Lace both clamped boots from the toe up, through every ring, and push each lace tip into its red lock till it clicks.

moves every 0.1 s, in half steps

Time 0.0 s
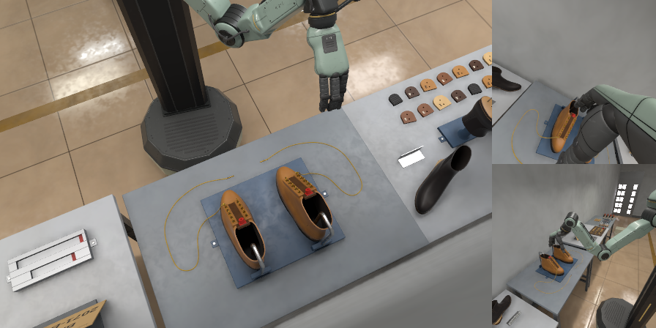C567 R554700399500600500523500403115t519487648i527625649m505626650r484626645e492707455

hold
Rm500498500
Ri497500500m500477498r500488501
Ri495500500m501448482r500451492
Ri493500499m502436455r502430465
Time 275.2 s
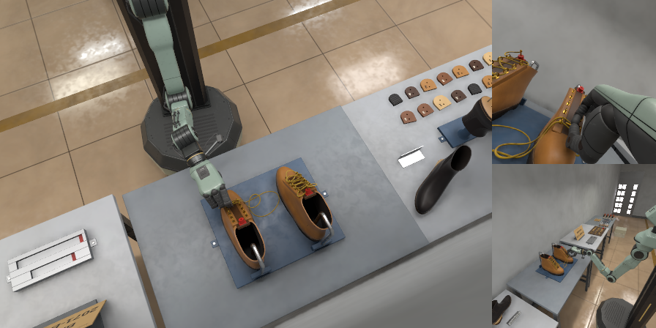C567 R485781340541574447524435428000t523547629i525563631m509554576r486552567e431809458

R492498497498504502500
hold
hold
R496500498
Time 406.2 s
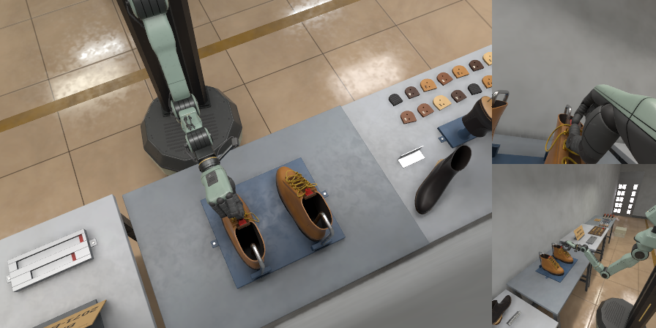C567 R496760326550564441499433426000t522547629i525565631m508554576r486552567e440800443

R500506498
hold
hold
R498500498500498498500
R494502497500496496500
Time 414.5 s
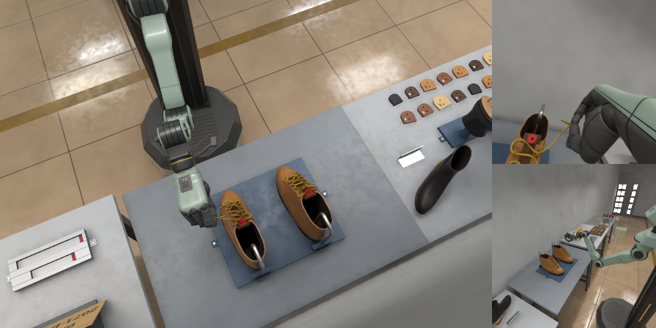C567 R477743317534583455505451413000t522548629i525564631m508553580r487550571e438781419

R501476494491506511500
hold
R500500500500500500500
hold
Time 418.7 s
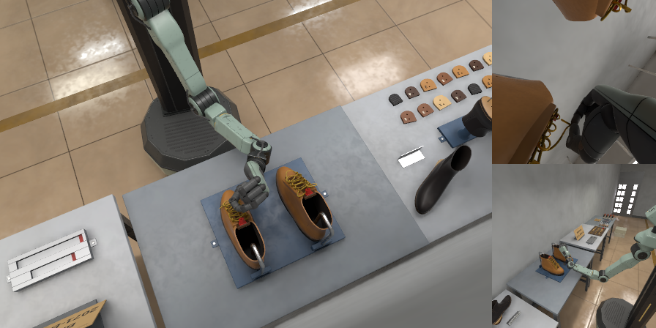C567 R491750327431485429557428460000t522548629i525564631m508554579r487550570e458797448

R502506496
R502504496
R502504496
R502504496
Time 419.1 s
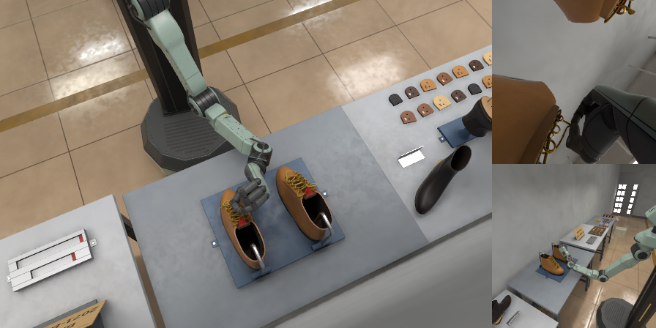C567 R491751326431485429557428460000t522548629i525564631m508554579r487550570e458796447

R502504496
R502504496
hold
hold
hold
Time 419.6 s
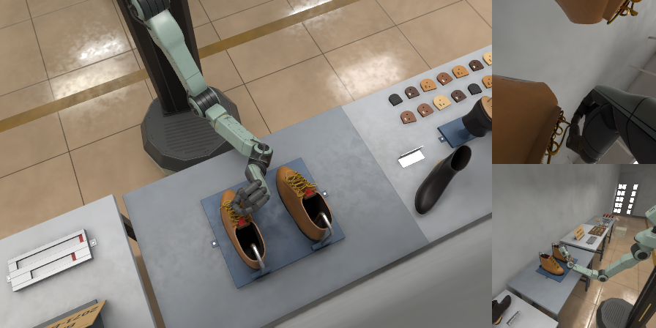C567 R492752326431485429557428460000t522548629i525564631m508554579r487550570e459796447

R500502500t501505498i501495497
R502504498t501508496i501493495m500500499r500500499
Rm500500498r500501498
R504504498
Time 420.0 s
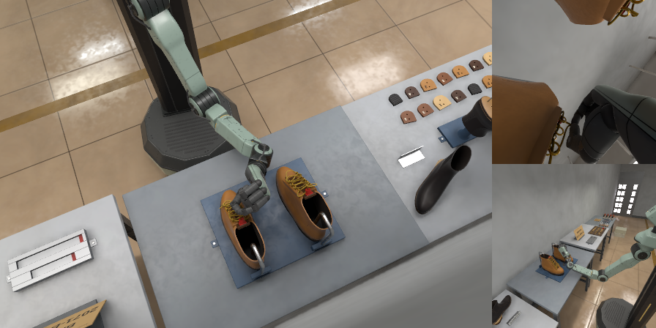C567 R492752325431485429557428460000t522548629i525564631m508554578r486551569e459796446

R504506496m500500498
R504506496t502509495i502491494r500500499
R504506496t502511494i502489493
R504506496t502512493i503488492
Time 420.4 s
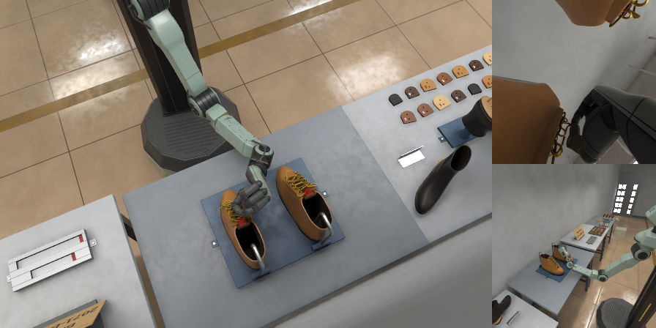C567 R492753325431485429557428460000t522548629i525564631m508554576r487551568e459795446

Rt502514492i503487491
Rt503515491i503485490
Rt503516491
hold
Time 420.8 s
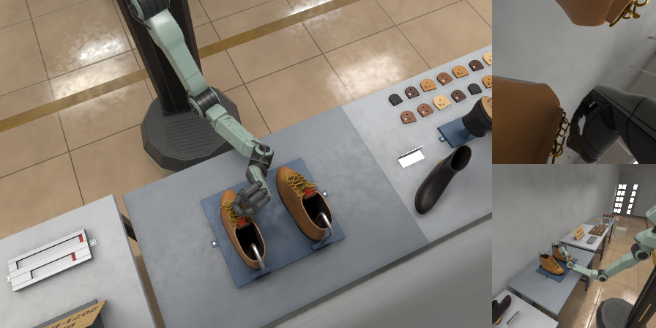C567 R492753325431485429557428460000t522549629i526564631m508554576r487551568e459795446

Ri503484490
R504506496
hold
R504506496
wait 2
R502502498
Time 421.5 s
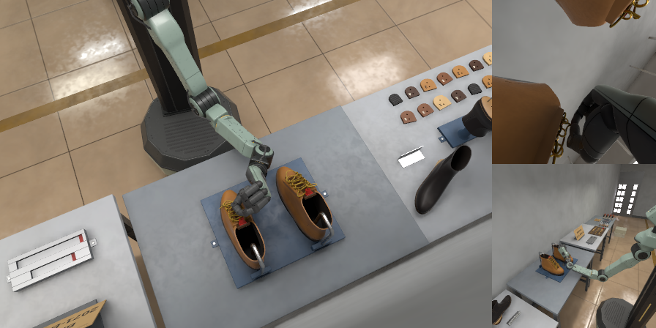C567 R492753325431485429557428460000t522549629i525564631m508554576r487551568e459795446

R502500500
R502500502
hold
hold
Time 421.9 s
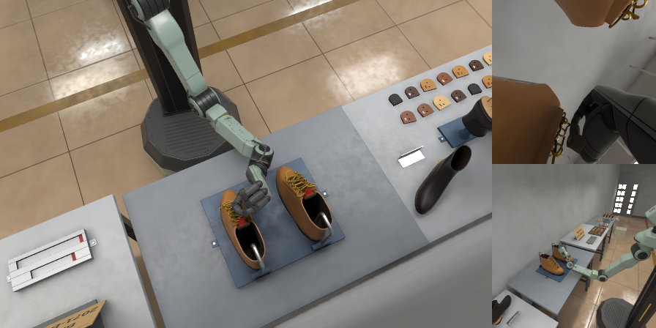C567 R492753325431486429557428459000t522548629i525563631m508554576r487551568e459796446

Rt503516490
Rt502511493i502489492m500500502r500499502
Rt501501497i501499497m500500505r500497507
Rt500494500i498506499m500497510r500498508
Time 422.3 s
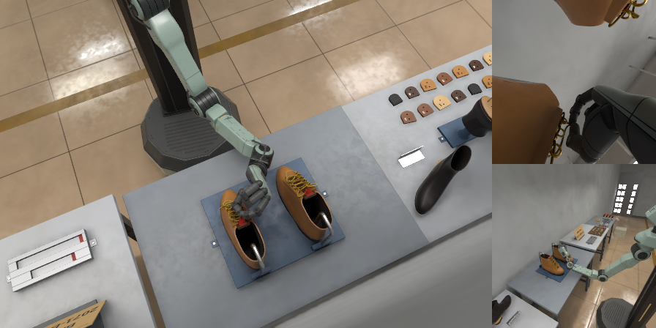C567 R492753325431485429557428460000t522548628i529564631m508553580r487549572e459795446

Rt499493500i494508499m500498510r500499507
R500500500t500493501i497508501m500500507r500500506
Rt500497500i498503500m500502504
hold
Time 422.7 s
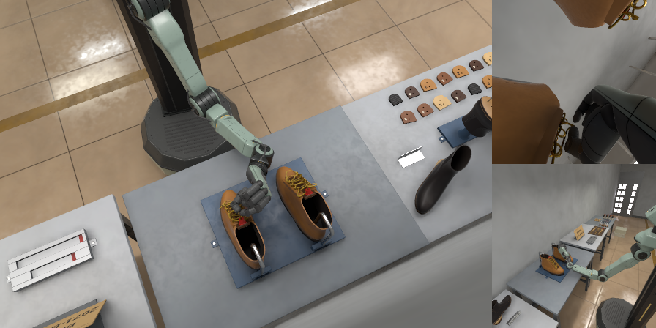C567 R493753325431485429557428460002t522541628i524572631m508552589r487549579e459796446

R500500500502498500500i500499500
R503498506512492497500
R505496512524486494500
R505494516526484494500
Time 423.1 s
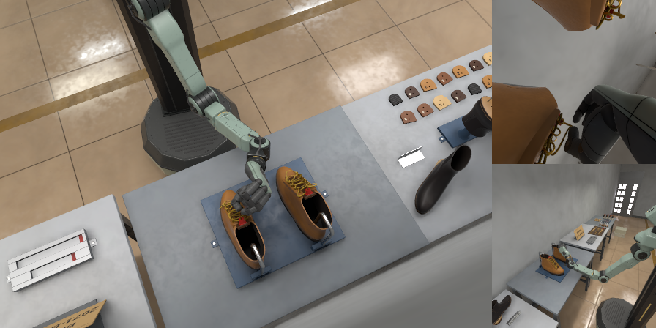C567 R494753326436496423558432455002t522541628i524571631m508553589r487549580e458798449

R503492516524484496500
R501492514526486496500
R499488512526486494500
R499488512524486494500
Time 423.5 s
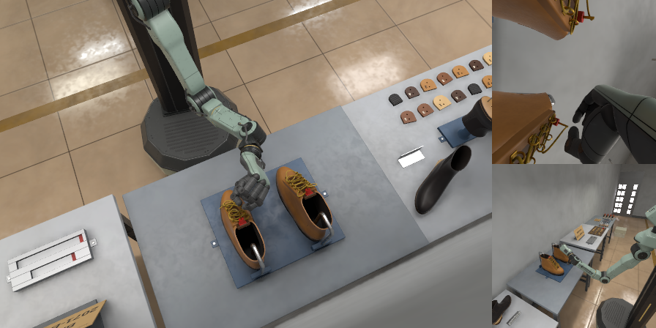C567 R494751329445513417561439450002t522541628i524571631m508553589r487549580e456800451

R499492508514490497500
hold
hold
hold
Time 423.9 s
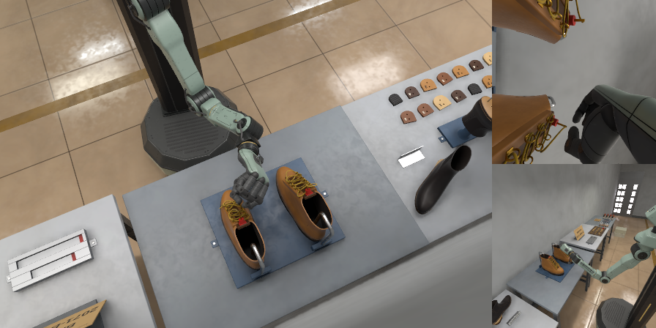C567 R494751330448517416562440449002t522541628i524571631m508553589r487549580e455800451

R496498498510490481500t500501500i500499500
R492494495521482464500t500504500i501495500
R489492493525478460500t500504500
R491494493525476458500t500504500i501495500
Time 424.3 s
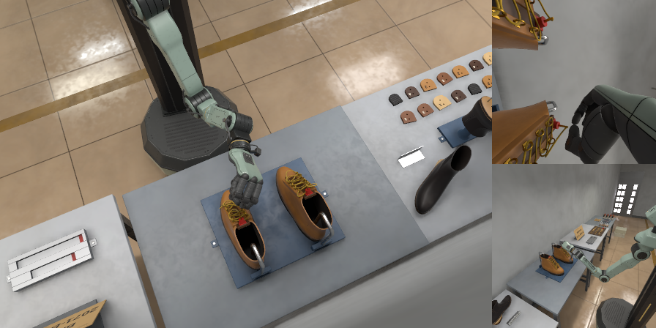C567 R493751329467541415553433448000t522545628i525567631m508553589r487549580e454799448

R491496493526476456500t500503500i500495500
R489496491526476456500t500503500
R489498491526476456500t500503500
R491502491526476456500t500504500
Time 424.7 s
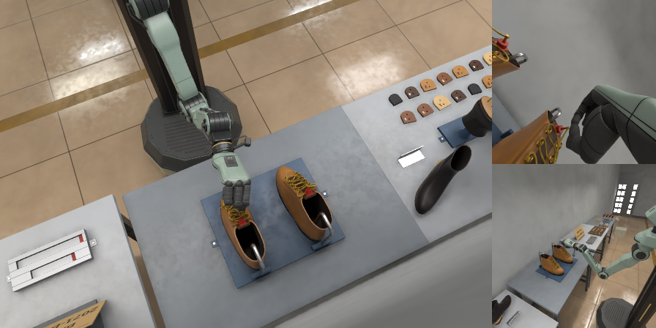C567 R493752327500563423539429442000t522547629i525564631m508553589r487549580e449797442

R493504491526476456500t500501499i500497498m500499499r500500499
R493506491525476458500t501501499i501497498m500499496r500500497
R495506490518484470500r500500496
R499508490509492485500t500502499m500500496
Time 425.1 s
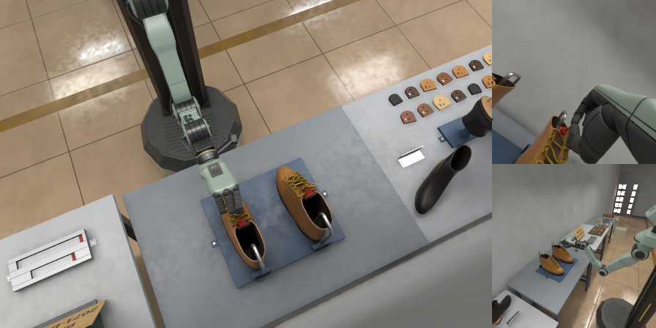C567 R492753326527571434530429436000t523547629i525563631m508552586r487549577e442796437

R503508494m500500497r500501497
R504508496
R501508494m500500498r500501498
R501510492t501506497i501493497
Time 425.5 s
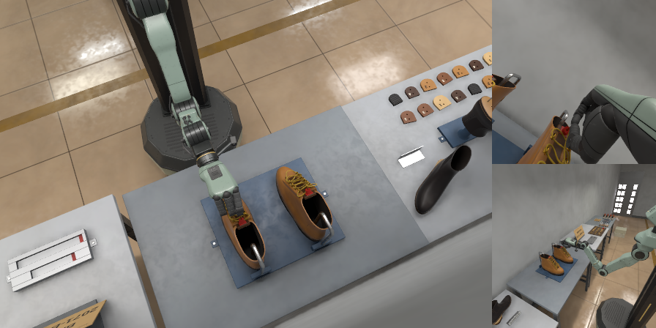C567 R493754325529570435529429436000t522548628i526562630m508552583r487550574e442796436

R503512492t502513493i502487493m500501498r500500499
R505514492t503517491i503484490m500501497r500501497
R505516490m500500496
R505518488m500500496r500501497
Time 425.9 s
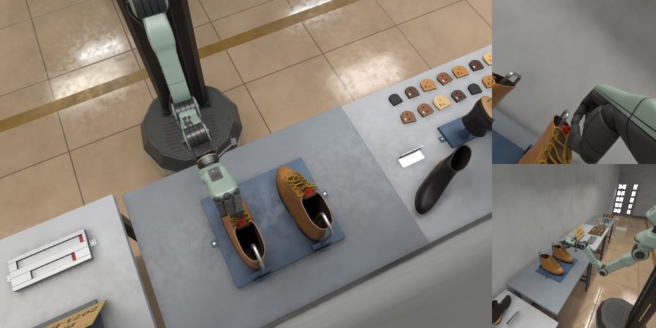C567 R493755324529570435529429436000t522548628i526561629m508553579r487551571e442796436

Rr500501497
Ri503486491m500501498
hold
Rm500501499r500500499
Rt503516491
hold
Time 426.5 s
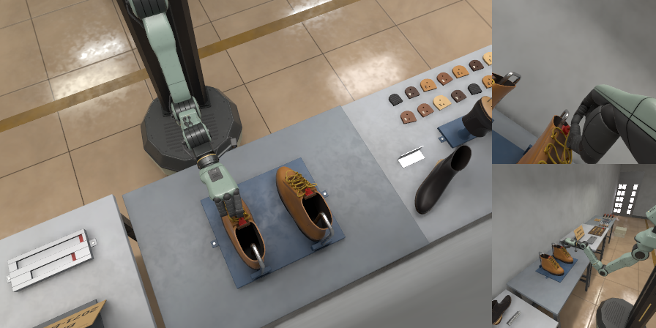C567 R493755324529570435529429436000t522548628i526561629m508554576r487552568e442796436

R502506498t502512493i502490493m500499502r500499502
R496498504t501503497i500500498m500498505r500498506
R487490507496502500500t501495500i499509501m499500509r500497511
R475482508490504501500t500493501i498510502m499501509
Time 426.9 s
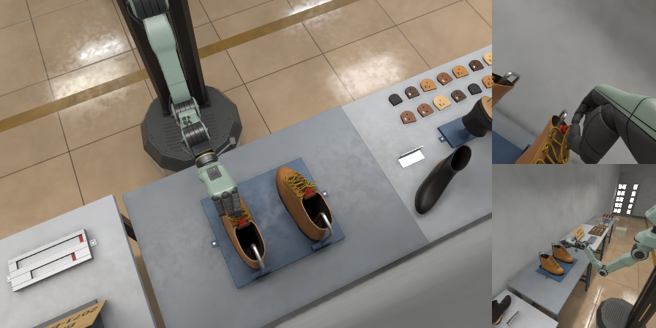C567 R491754325528569434529428437000t522546627i525566629m508553583r487549576e441796437

R468484507486506501500m500500503r500499506
R468488501484506499500m500500503
R480494500488504499500m500500502
R492498501496502500500
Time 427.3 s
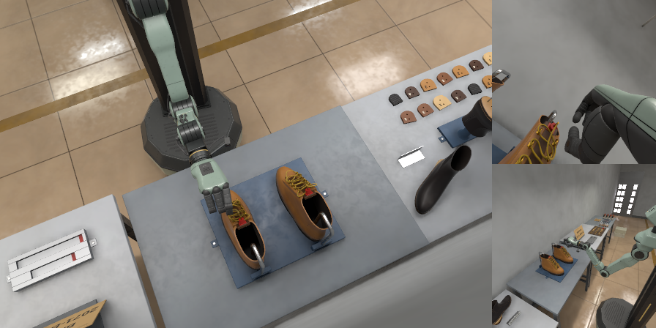C567 R486751325526563427526422443002t522541628i524571631m508553588r487548580e439799440

Rm500500502
hold
Rt500499500i500501500m500499501
R497490510t500496500i499504500m500499501
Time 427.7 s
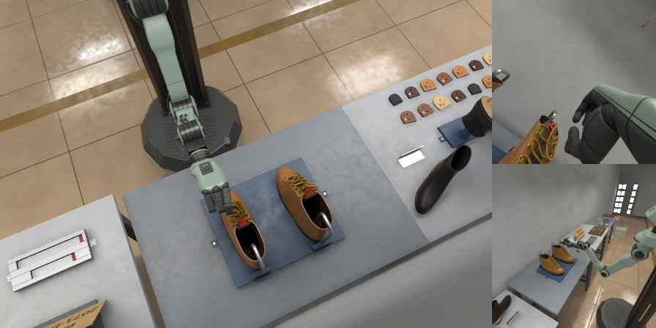C567 R486751325526563427526422443002t522541628i524572631m508553589r487548580e439799440

R494478525t500492501i499507500
R489468537502500500500t501490501i499510499
R488460547t500490502i499509500
R485450556502500500500t500494500
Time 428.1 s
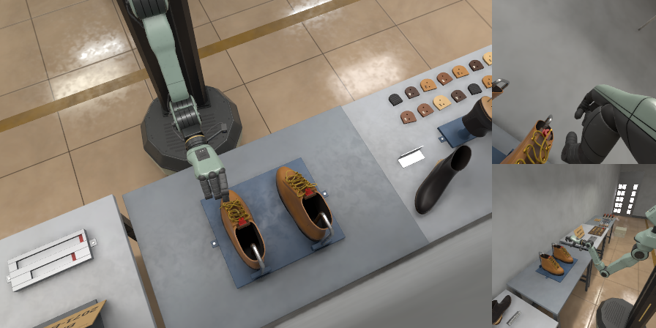C567 R483743334526563427526423442019t522529630i523583631m508552590r487548580e439799440

R483444562504498500500t500498499
R481442564
R481444562504498502500
R485450556
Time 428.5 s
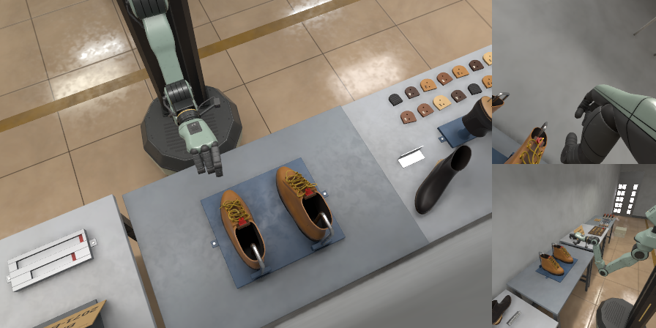C567 R479730348527565429527424441020t522529629i523584631m508552590r487548580e440796437

R486456549
R489466539504500500500
R492474529
R495486514
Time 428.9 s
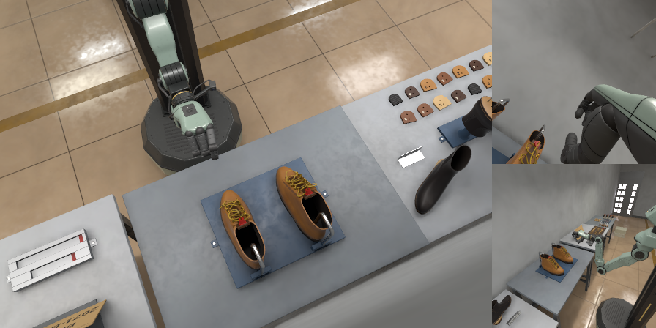C567 R477724356527566430527425440020t522529629i523584631m508552590r487548580e442792432

hold
R500500500
R500500500
hold
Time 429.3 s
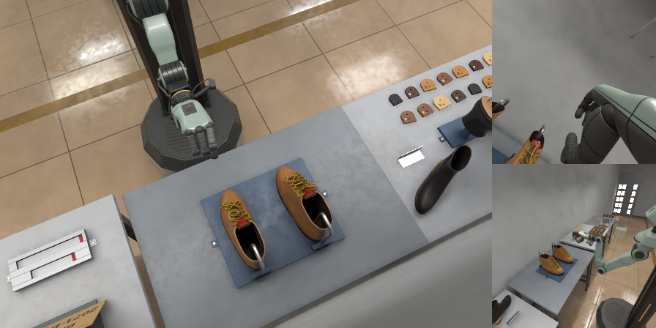C567 R477724356527566430527425440020t522529629i523584631m508552590r487548580e442792432

hold
hold
hold
hold
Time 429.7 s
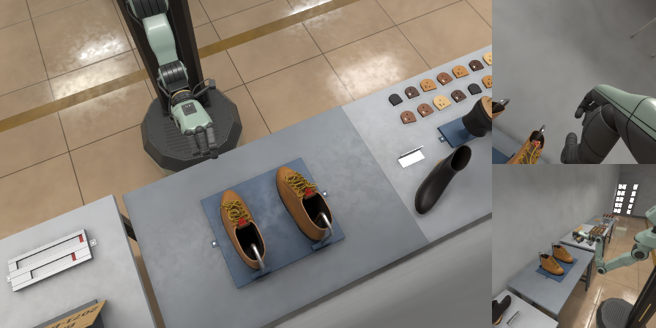C567 R477724356527566430527425440020t522529629i523584631m508552590r487548580e442792432

done
